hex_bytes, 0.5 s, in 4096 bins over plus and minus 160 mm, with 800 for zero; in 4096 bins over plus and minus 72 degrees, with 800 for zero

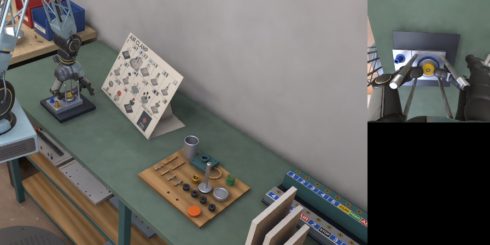R -388 1126 1578, -5 100 7, 73 -1 68, 21, tips 0 -24 157, 30 96 176, 0 21 159, -30 96 176. Camera 1187, 6 61 79, 100 -10 0

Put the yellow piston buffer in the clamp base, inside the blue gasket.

7FC7FF82C800800800F468008487D08007CD8148007897978007D0816
